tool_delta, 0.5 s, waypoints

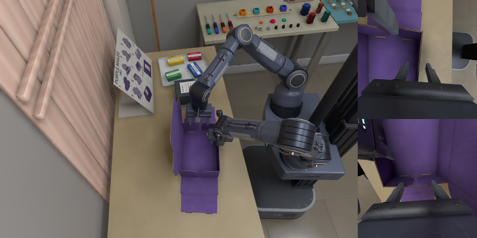R 40 1042 702, -1 100 0, -100 -1 4, 73. L 126 1079 618, -2 96 26, 100 4 -5, 44. Base. Camera 1928, -4 82 57, 100 5 0

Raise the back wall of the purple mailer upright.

R499498506501500500501 L488496440505497487500 B500500500
